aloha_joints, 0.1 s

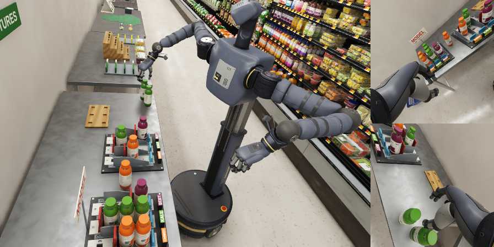R joints 76 120 -105 116 107 -30 -36, 293 -519 207, -1 -1 -100, 96 26 -1, 61, tips 15 9 124, 24 84 126, 7 85 125, -10 40 66, -21 39 60. L joints 91 110 -90 123 98 -55 -14, 368 434 319, -1 0 -100, -91 41 1, 18, tips 15 -30 124, 24 -64 125, 6 -63 125, -10 -41 66, -21 -39 59. Torso joints 874. Base. Camera 944 759 921, -52 -62 -59, -82 54 16
[1.585, 1.924, -1.578, 2.155, 1.714, -0.959, -0.239, 0.19, 0.015, -0.030, 0.124, 0.024, -0.064, 0.125, 0.006, -0.063, 0.125, -0.010, -0.041, 0.066, -0.021, -0.039, 0.059, 1.328, 2.098, -1.826, 2.020, 1.870, -0.520, -0.624, 0.63, 0.015, 0.009, 0.124, 0.024, 0.084, 0.126, 0.007, 0.085, 0.125, -0.010, 0.040, 0.066, -0.021, 0.039, 0.060, 0.874, 0.000, 0.000, 0.000]

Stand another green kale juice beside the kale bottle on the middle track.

[1.586, 1.921, -1.574, 2.154, 1.714, -0.964, -0.236, 0.19, 0.015, -0.030, 0.124, 0.024, -0.064, 0.125, 0.006, -0.063, 0.125, -0.010, -0.041, 0.066, -0.021, -0.040, 0.059, 1.484, 2.117, -1.892, 1.824, 2.109, -0.755, -1.068, 0.64, 0.016, 0.008, 0.124, 0.024, 0.085, 0.126, 0.007, 0.085, 0.125, -0.010, 0.040, 0.066, -0.021, 0.039, 0.059, 0.872, 0.000, 0.000, 0.000]
